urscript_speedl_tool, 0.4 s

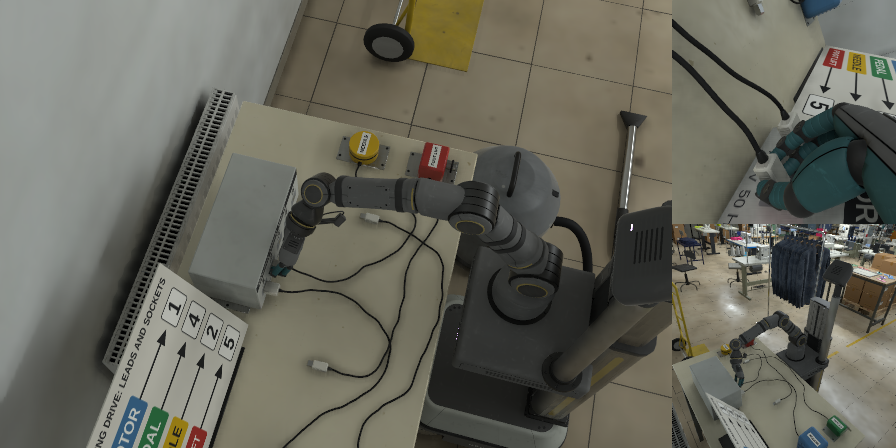R -116 1577 653, -36 93 9, -30 -2 -96, 17, tips 14 27 104, 19 56 106, 2 57 106. Base. Camera 1633, 0 90 43, 100 0 0

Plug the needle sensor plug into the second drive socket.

speedl(in_tool([0.000, 0.000, -0.003, 0.00, 0.00, 0.00]), a=5)
rq_move(158)
set_thumb([-0.002, -0.017, 0.000])
set_index([-0.002, 0.018, -0.002])
set_middle([0.003, 0.017, -0.003])
set_base([0.000, 0.000, 0.000])
